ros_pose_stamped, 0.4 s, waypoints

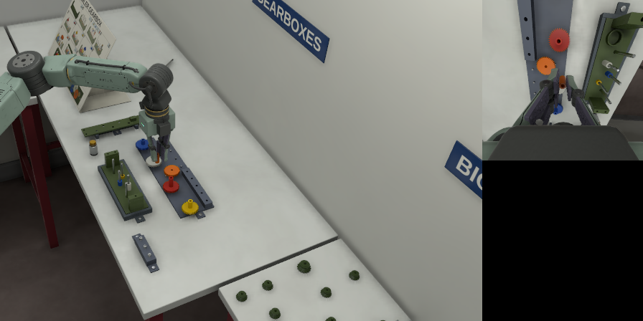R 711 -210 898, 1 0 -100, -95 31 -1, 12. Base. Camera -121 -1043 1921, 63 41 -66, 61 -78 9
pose: {position: {x: 0.7113, y: -0.2105, z: 0.8976}, orientation: {x: -0.589, y: 0.808, z: -0.004, w: 0.002}}
gripper: {position: 0.0118}
base: {forward: 0.0000, left: 0.0000, turn_left: 0.000}

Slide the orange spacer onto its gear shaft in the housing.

pose: {position: {x: 0.5843, y: -0.2207, z: 0.9146}, orientation: {x: -0.589, y: 0.808, z: 0.000, w: -0.001}}
gripper: {position: 0.0089}
base: {forward: -0.0002, left: 0.0000, turn_left: 0.000}
